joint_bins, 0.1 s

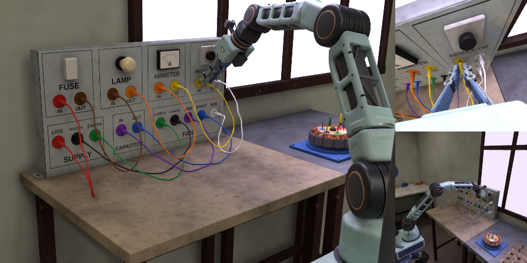R joints 33 35 19 62 8 42 -26, 768 -208 221, 71 3 -70, 3 -100 -1, 11. Torso joints 220. Base. Camera -421 831 504, 74 -62 -28, -64 -77 2

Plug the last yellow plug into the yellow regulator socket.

127 130 127 125 127 129 129 0 128 128 128 128
